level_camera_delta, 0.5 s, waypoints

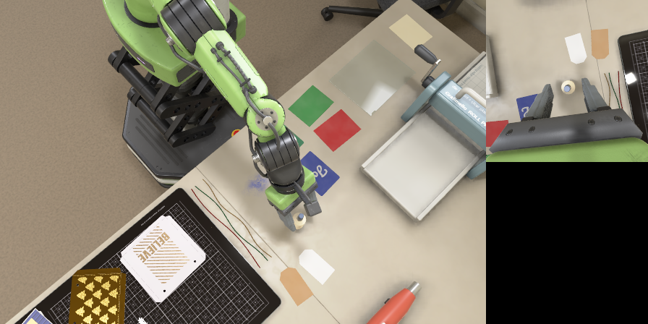R 129 886 199, 29 90 -33, -75 0 -66, 56. Camera 969, 0 94 34, 100 0 0

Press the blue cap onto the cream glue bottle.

R496482505500500500501
